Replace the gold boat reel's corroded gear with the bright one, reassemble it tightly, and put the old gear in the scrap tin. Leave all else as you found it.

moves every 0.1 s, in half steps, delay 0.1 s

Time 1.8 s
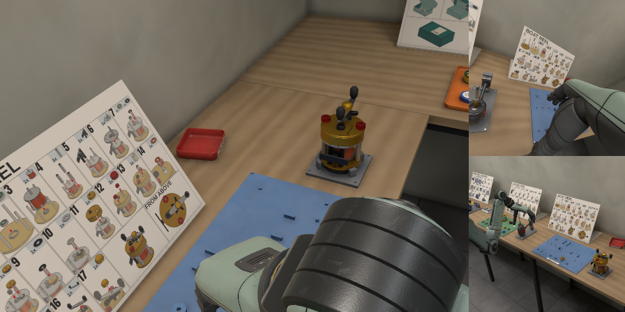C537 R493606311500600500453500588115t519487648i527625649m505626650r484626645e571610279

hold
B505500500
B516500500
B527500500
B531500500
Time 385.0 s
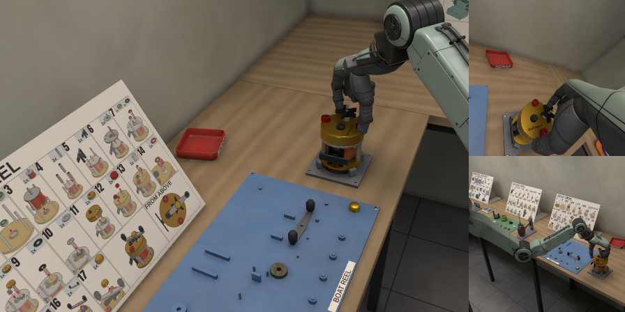C537 R550627450500600500471500596048t519510649i520603650m508552590r487549580e592598347

R529500495
R526500485i499499500
R522500478i499497500
R513500471i499496500
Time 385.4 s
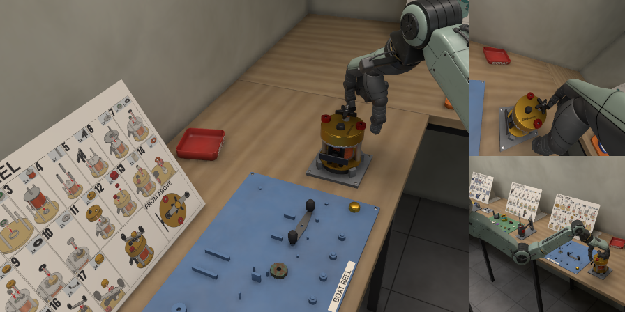C537 R556626448500600500471500596050t519510649i519606650m508552590r487549580e595600345

R501500470i500495500
R491500473i500494500
R483500474i501494500
R476500481i501494500
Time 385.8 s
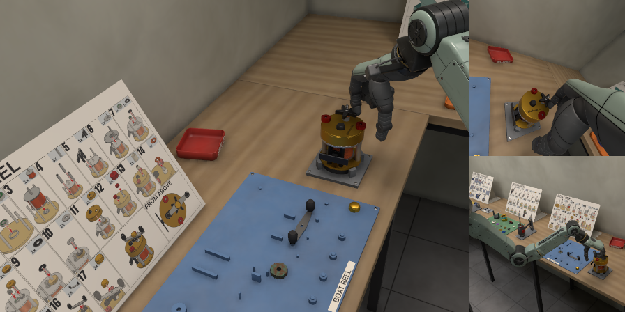C537 R556627442500600501472499596049t519510649i518604650m508552590r487549580e596604341

R471500489i502495500
R468500495
R470502503i502500500
R472500515i502502500
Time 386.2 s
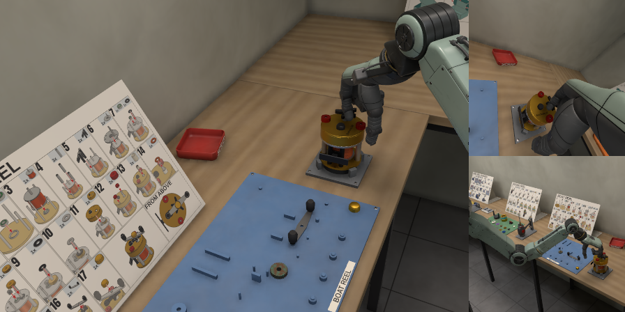C537 R550627440500600500472500596045t519510649i519597650m508552590r487549580e593604339

R478498522i501503500
R489500527i500505500
R499502530
R509500529i500507501
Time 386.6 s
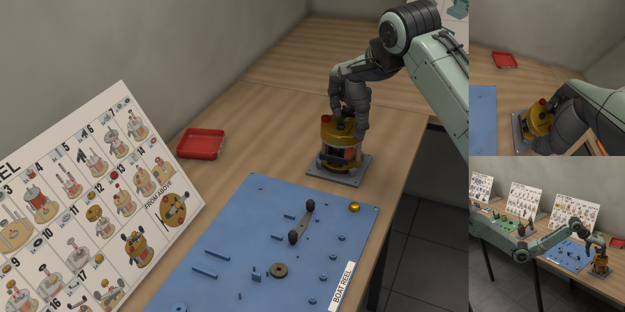C537 R546627445500600500471500596045t519510649i520597650m508552590r487549580e591601343

R517500526
R522500518i499505500
R527500511
R530500505
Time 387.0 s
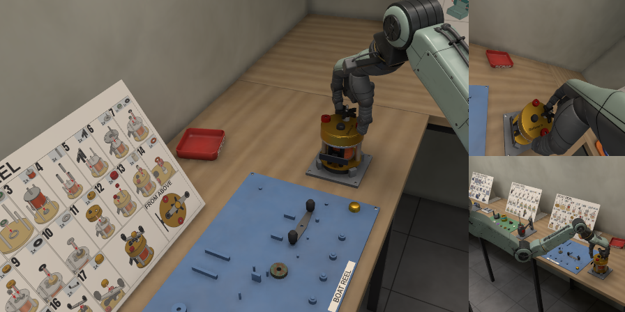C537 R549627450500600500471500596048t519510649i521603650m508552590r487549580e592598346

R528500499i498501500
R519500496i498499500
hold
Ri499496500
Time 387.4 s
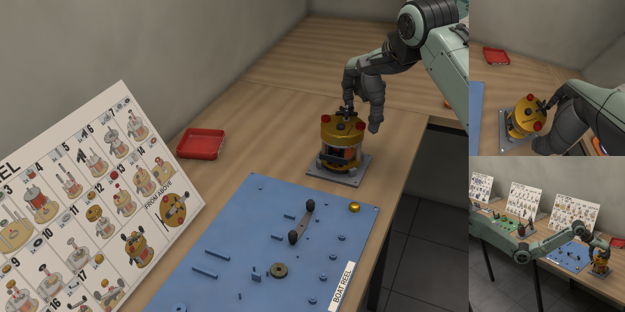C537 R554627450500600500471500596050t519510649i519606650m508552590r487549580e594600346

hold
Ri500495500
hold
R505500494i500495500
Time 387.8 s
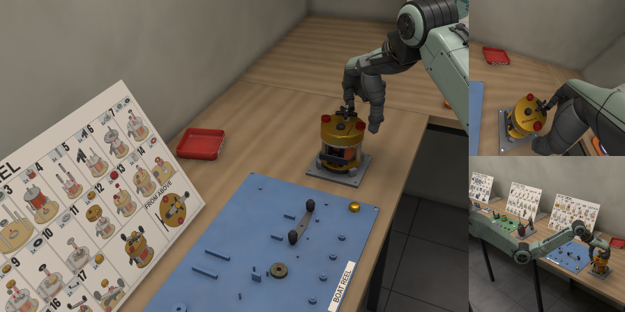C537 R554627450500600500471500596048t519510649i519604650m508552590r487549580e594600346

R514500483i501495500
R515500475
R509500471
R499500470i501496500
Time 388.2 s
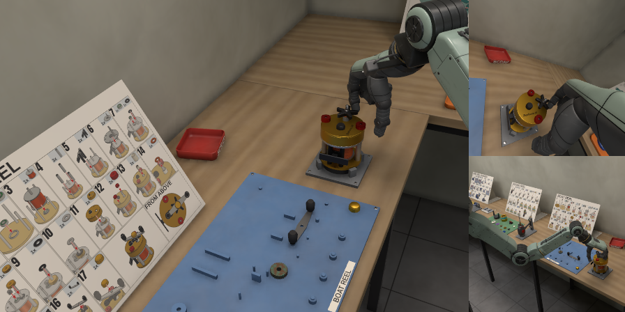C537 R557627446500600500471500596048t519510649i519602650m508552590r487549580e596602344

R487500472
R478500478
R474498483
R473498491
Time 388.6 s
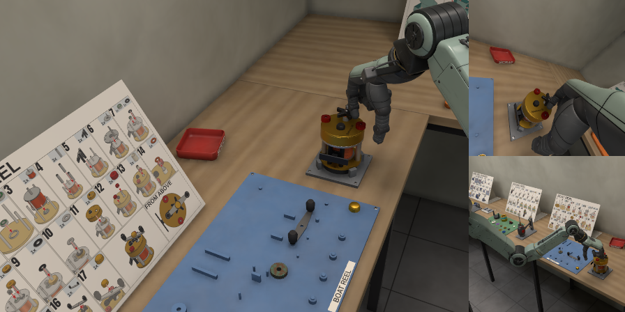C537 R554627441500600500472500596047t519510649i519600650m508552590r487549580e595605340

R472500499
R471500509i501501500
R472500517i500503500
R481500524i500504500
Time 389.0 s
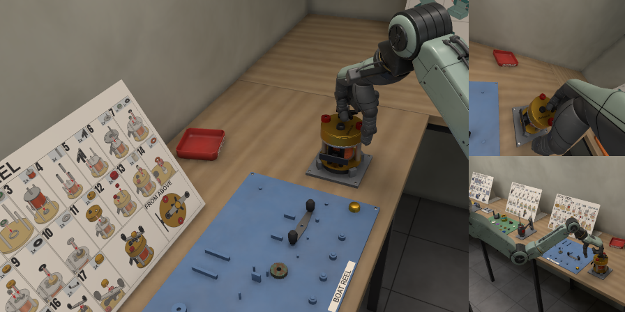C537 R548627441500600500471500596045t519510649i520597650m508552590r487549580e592603340

R493502529i500505500
R503500530i500506500
R513500528i500507500
R520500522i499506500
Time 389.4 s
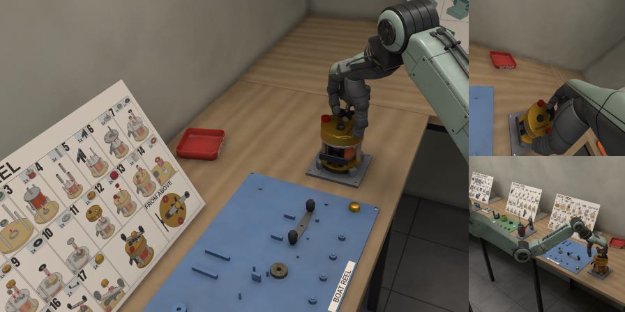C537 R546627447500600500471500596046t519510649i520599650m508552590r487549580e590599345

R524500517i499505500
R529500509
R532500501
R527500495i498500500
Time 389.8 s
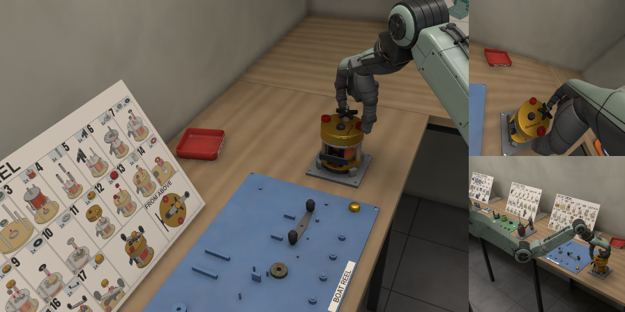C537 R552627450500600500471500596049t519510649i520605650m508552590r487549580e593599347

R521500488i498498500
R517500488i498496500
R511502489i499495500
R507502491i500494500
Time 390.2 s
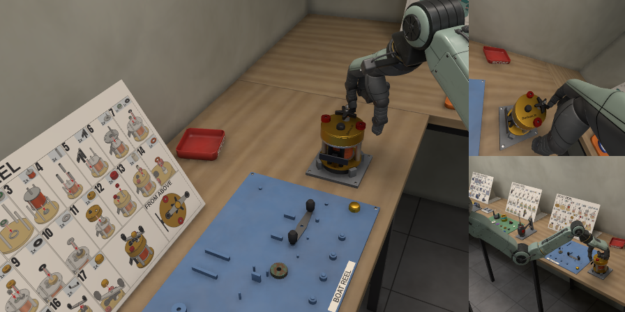C537 R556627448500600501471499596050t519510649i518607650m508552590r487549580e595601345

R503500494i500493500
Ri501492501
Ri501491501
hold
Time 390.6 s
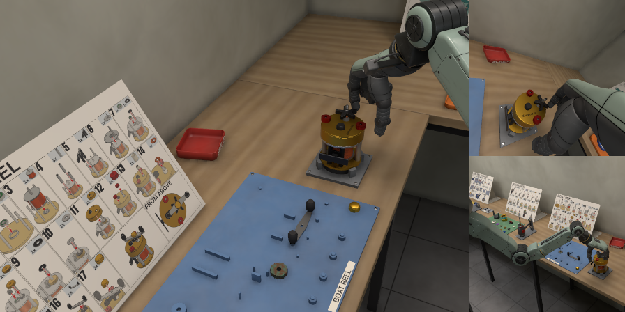C537 R557627448500600500471500596049t519510649i518605650m508552590r487549580e596601344

Ri501491500
hold
Ri502492500
R499500494i502492500
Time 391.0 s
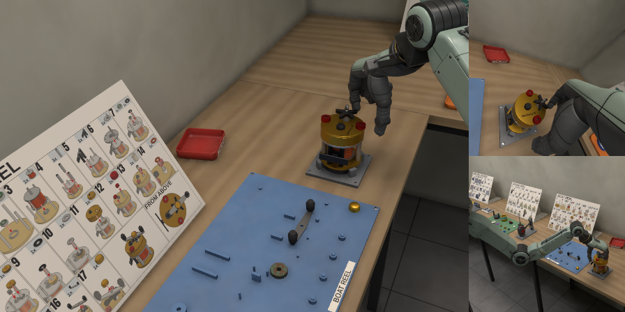C537 R557627448500600500471500596048t519510649i519602650m508552590r487549580e596601344

R499500490
R497500490
R497500492
hold
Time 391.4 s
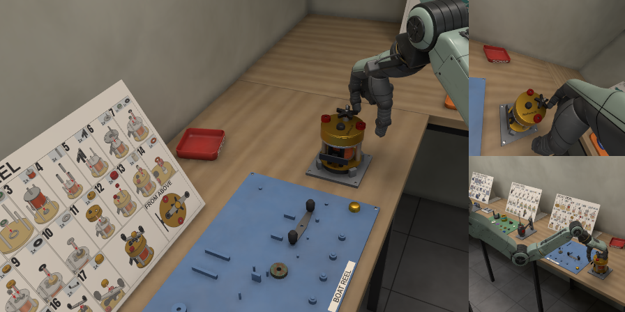C537 R557627447500600501472500596048t519510649i519602650m508552590r487549580e596602343

R497500494
hold
hold
hold
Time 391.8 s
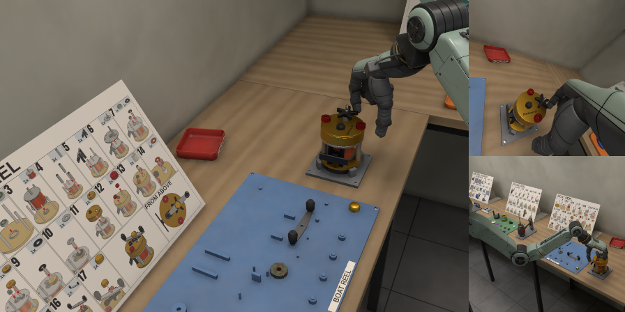C537 R557627447500600500472500596048t519510649i520602650m508552590r487549580e596602343

Ri501492500
hold
hold
hold
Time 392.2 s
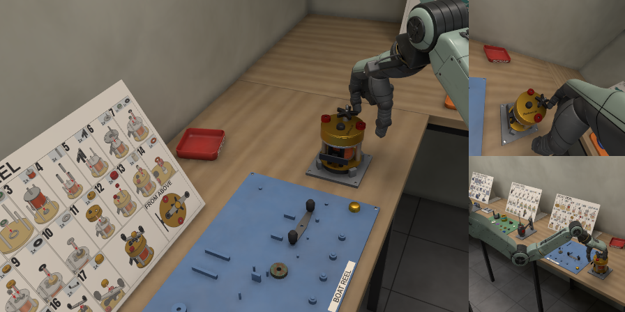C537 R557627447500600500472500596047t519510649i519601650m508552590r487549580e596602343

hold
Ri501494500
hold
hold
R498500502
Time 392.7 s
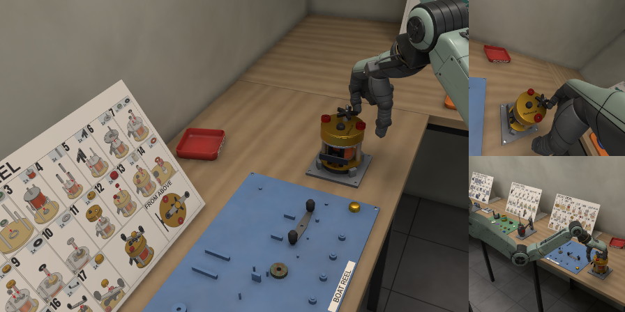C537 R557627447500600500472500596047t519510649i520601650m508552590r487549580e596602343

R497498508
R497496510i501496500
R495492510
R495492506i500501500
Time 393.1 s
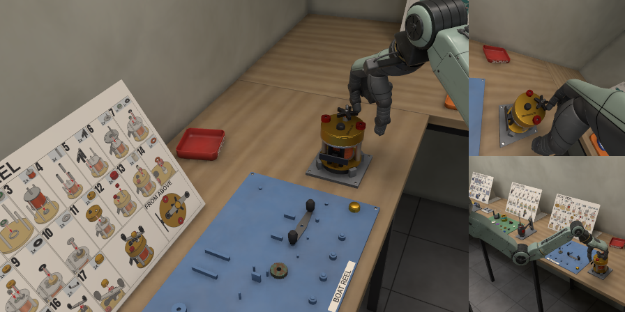C537 R557627448500600500471500596045t519510649i520596650m508552590r487549580e596601344

R498498502i499504500
Ri499505500
Ri499505500
hold
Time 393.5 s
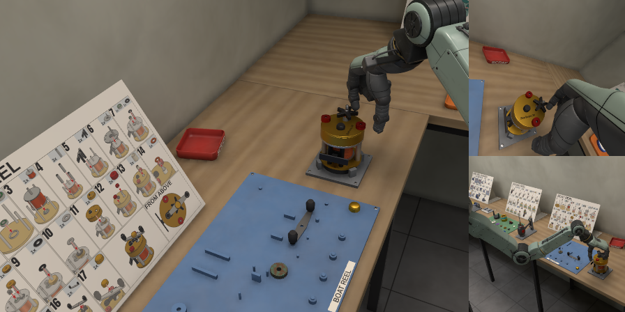C537 R556626449500600500471500596046t519510649i520599650m508552590r487549580e595600345

R500498500t500501499i500502498
R500484500t500504494i500497492
R498464500t501508487i501493487
R489458489500494500500t502510482i502491484
R475462471502486500500t502509485i502491488
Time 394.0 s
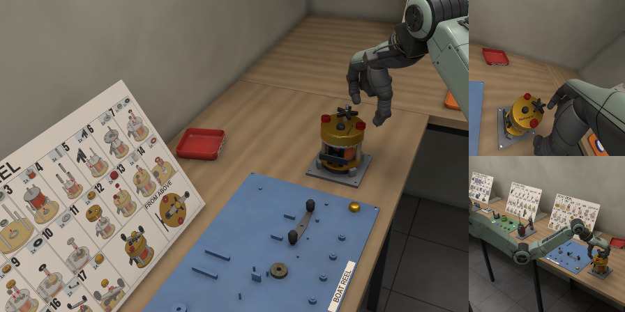C537 R556623449500600500471500596041t520514646i520597645m508552590r487549580e595599346

R457478449502478498500t502508492i502491494
R441494431502470498500t501509498i502491499
R434504423504466498500t500509500i501495500
R434508423504464498500t500506500i501495500
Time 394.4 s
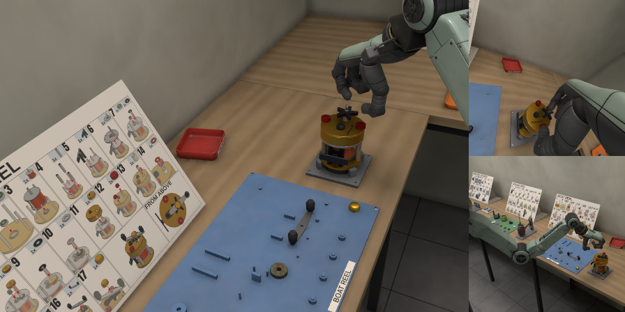C537 R547617438500600503456498590021t522527629i523584631m508552590r487549580e593602342

R436518425502464498500t500501500i500496500
R437532427502464498500
R443548432502466498500t500501500
R448562438502468500500t500501499i500499499
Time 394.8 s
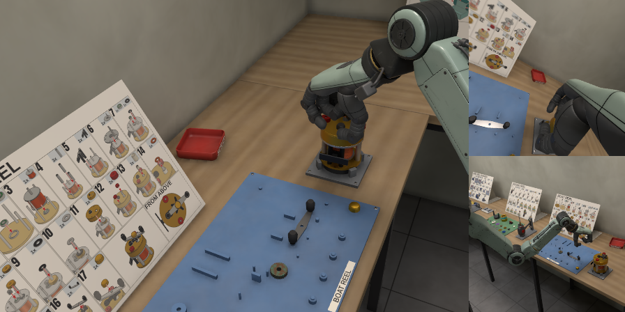C537 R535620424501600506436496577014t522533629i523579631m508552590r487549580e591608332

R455574447502470500500t500506497i501493497m500500498r500500498
R463584454502474500500t500501500i500499500m500501500r500499500
R470586463502478500500t500503499i500498499m500500499r500500499
R473580469502480500500t500499501i499504501m500500501r500500501
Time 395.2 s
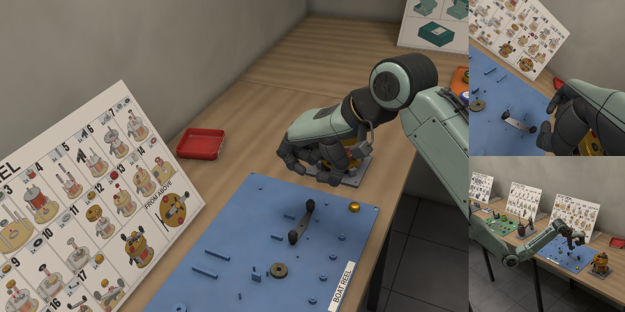C537 R523637409501600509418495557008t522536627i524574629m508552588r487548579e592613323

R484564480502486500500
R495544491
R498524498
R500508500500500502500
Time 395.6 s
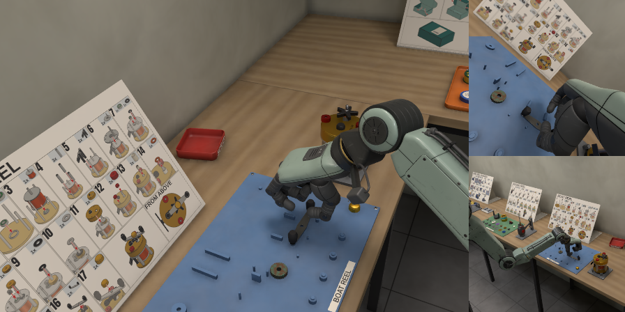C537 R519651405500599510412495548010t522535628i523578630m508552589r487548580e593615318

hold
hold
hold
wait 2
R498514502500498500500
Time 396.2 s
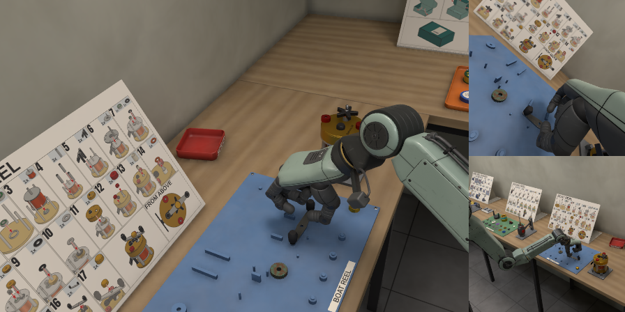C537 R519652405499599510412494548011t522535628i523578630m508552589r487548580e594615318

R498528502500496500500
R500530502500496500500
R500526502
R500522500
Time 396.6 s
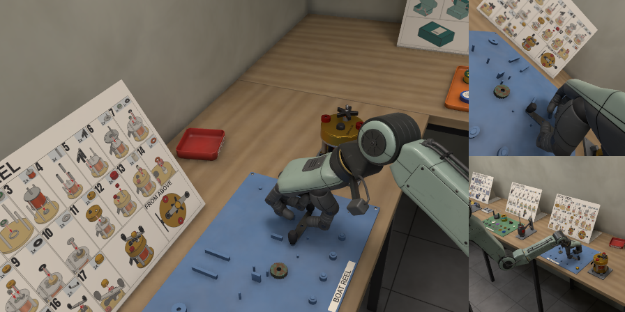C537 R518657405499599510411495546011t522535628i523578630m508552589r487548580e594615318

R500518500
R500510498
hold
R500502500
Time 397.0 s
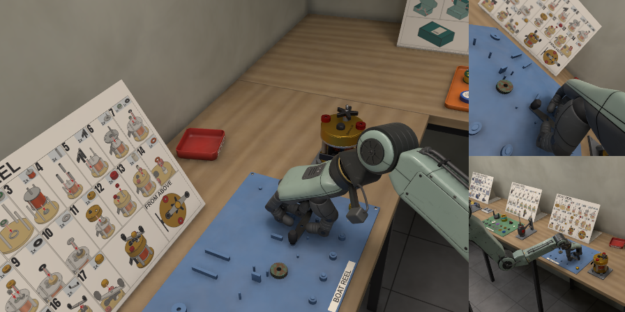C537 R518661405499599510411495546011t522535628i523578630m508552589r487548580e594616318

hold
Rt500501501i500499501
Rt500504501i500496501
Ri501495500
Ri501495500
Rt500502500i501495500
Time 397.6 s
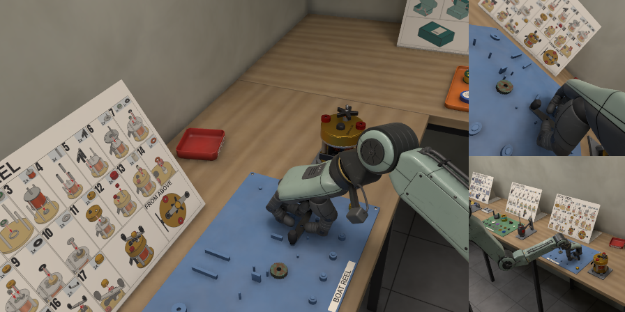C537 R518660405499599510411494546006t522538629i524575631m508552589r487548580e594616318

Ri500495500
Rt500502500i500495500
Rt500499499i500498499
Rt501502498i501496498m500500497r500500497
Rt501506496i501494496m500500496r500500496
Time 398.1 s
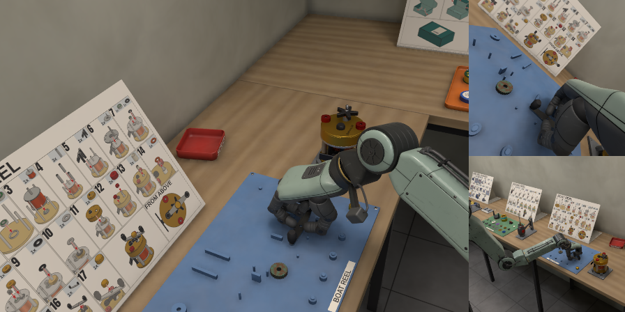C537 R518660405499599510411494546003t522539629i524570631m508552589r487548580e594616318

hold
Rt501508497i501493497m500500496r500500497
Rm500500496r500500497
Rm500500496r500500497
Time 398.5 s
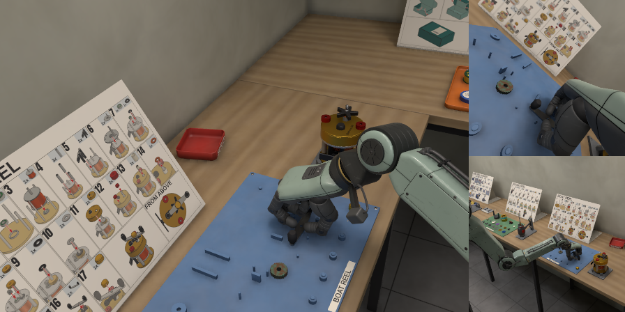C537 R518661405499599510411494546004t522538628i524570630m508552585r487548575e594616318

Rm500500496r500501497
R502498500m500500496r500501497
R502480502
R503456506m500501497r500501497
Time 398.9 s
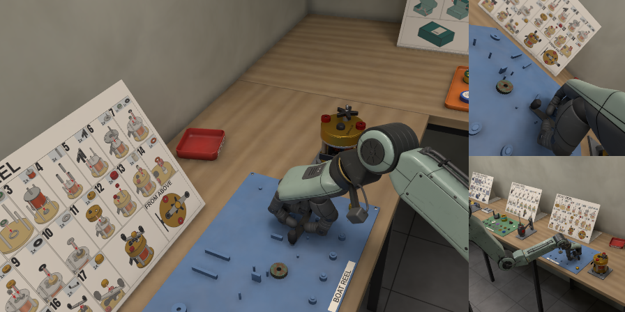C537 R519660405499599510411495546004t522539628i524570631m508553579r487549571e594616318

R510432519
R517418530
R520412536m500501499r500502499
R522414541
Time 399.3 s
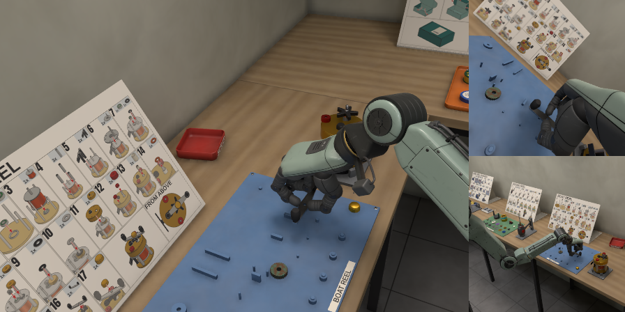C537 R521647409499599511411494546004t522539629i524570631m508554576r487550568e593614322

R527418549
R530426556
R537440564
R543454573
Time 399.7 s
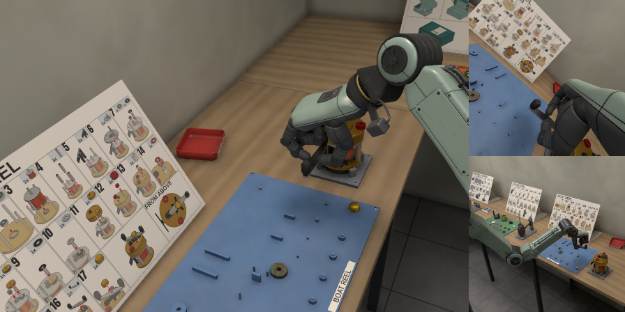C537 R526629419499599510411494546004t522539629i524570631m508554576r487552568e591608333

R544468579500502500500
R546480581
R547490583
R547496583
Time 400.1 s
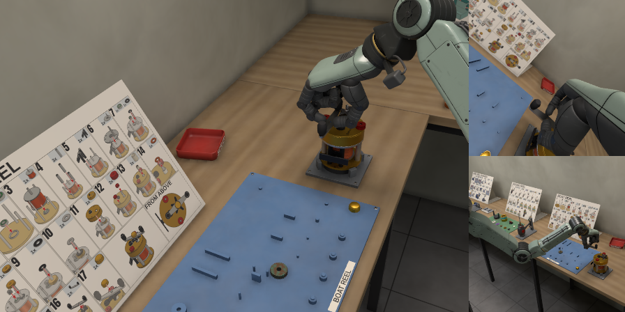C537 R536621437499600510412495546004t522539629i524570631m508554576r487552568e593599347

R544498577
R539502565
R526512541
R510520519
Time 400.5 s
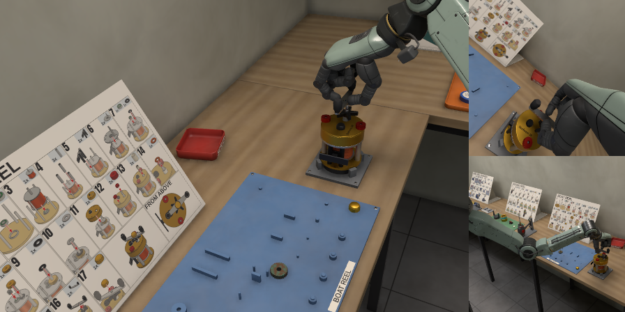C537 R546621454499600509412495546004t522539629i524570631m508554576r487552568e597588358

R503514506
hold
hold
hold
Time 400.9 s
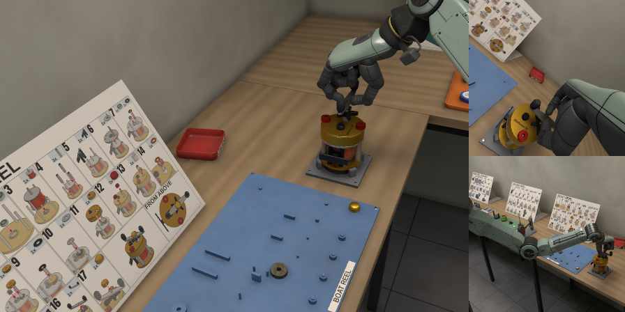C537 R548624456499599510412495547004t522539629i524570631m508554576r487552568e598587360

hold
hold
R498500498
hold
hold
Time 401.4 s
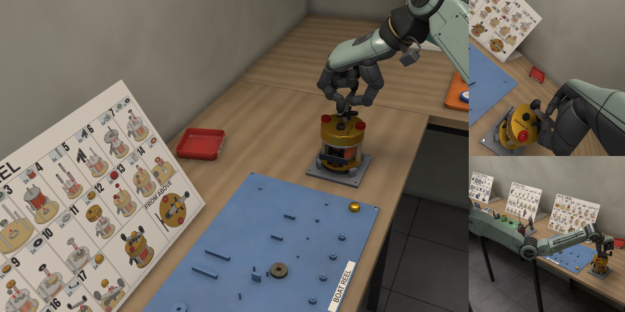C537 R547624456499599510412494547004t522539629i524570631m508554576r487552568e597588359

hold
R502502500
R502506502
R502508500
R500506500
R500506500
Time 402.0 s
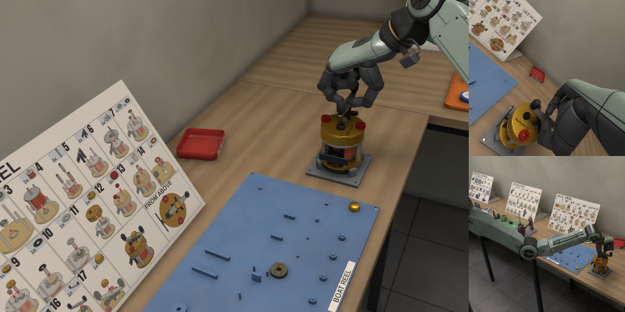C537 R548625456499599510412495547004t522539629i524570631m508554576r487552568e598588359

R500504500
hold
hold
hold
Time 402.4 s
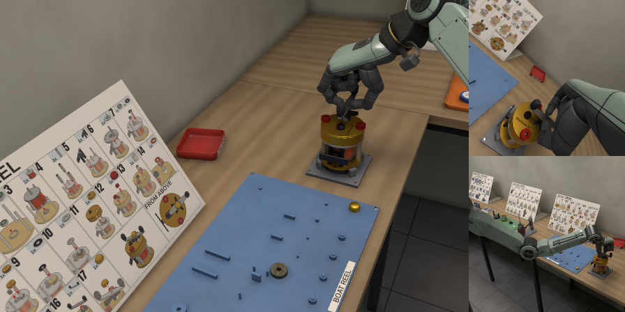C537 R548626456499599510412494547004t522539629i524570631m508554576r487552568e598588359

R500502500
R500506500
R500510500
R500510500t500507497i502492496
hold
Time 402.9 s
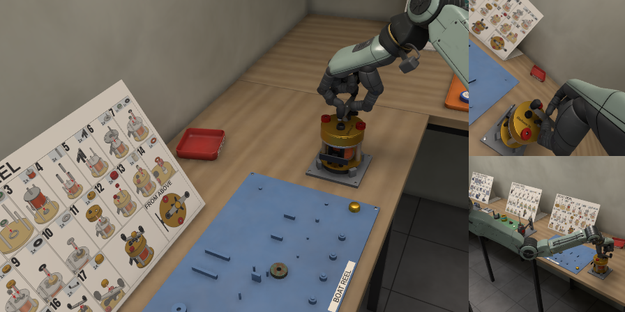C537 R548628456499599510412495547004t522539629i524570631m508554576r487552568e598588359

hold
Rt500506498i500494497
Rt500502499i500498499
Rt500499500i500501500
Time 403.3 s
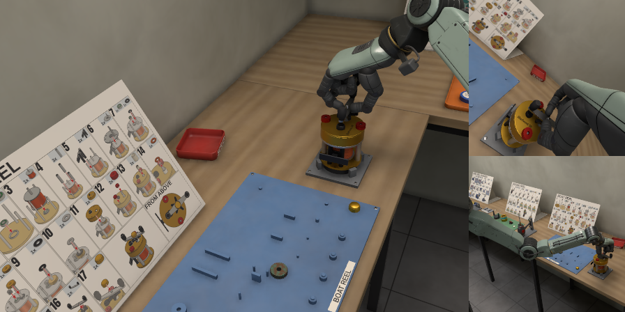C537 R548628456499599510412494547004t522539629i525570631m508554576r487552568e598588359

hold
Rt500498500i500502500
Rt500497500i499505500m500499503r500499503
Rt500495500i499508500m500499507r500497507
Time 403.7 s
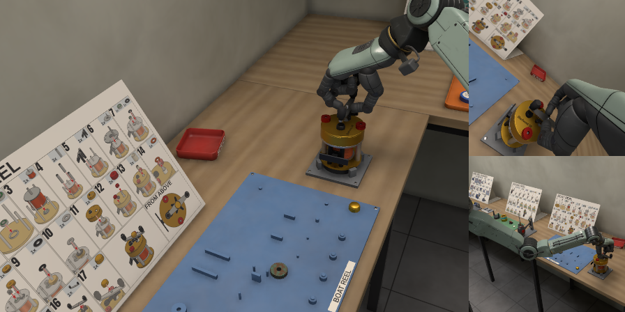C537 R548628456499599510412494547006t522538629i525571631m508554576r487552568e598588359

Ri499507500m500500507r500497508
Rt500498500m500500507r500498507
Rm500499506r500499505
R500498500m500499505
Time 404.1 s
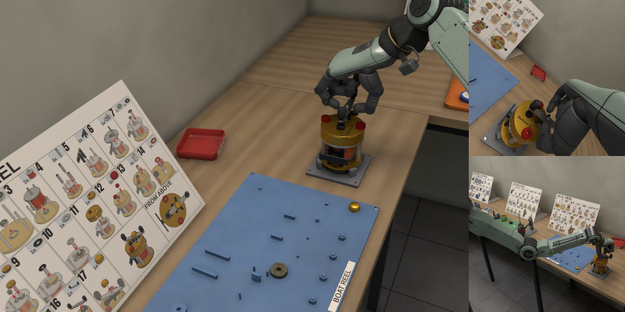C537 R548628456499599510412494547014t522533629i524579631m508554584r487549576e598588359

R500480500m500499504
R500460498m500500502r500500501
R499450492500502500500
R500454482498506500500
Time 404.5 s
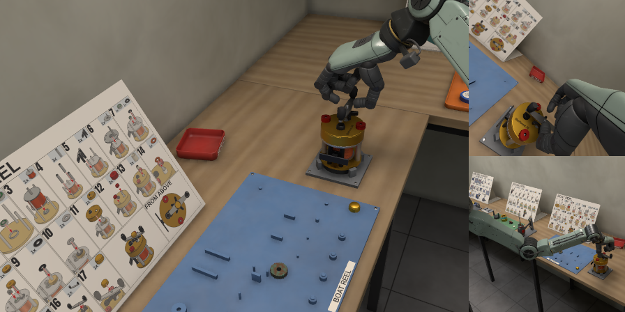C537 R548624456499599511412494547013t522533629i523579631m508552589r487548579e598588359

R498474458496516500500
R497494435496522502500
R497510419494528501500
R496522409492532499500
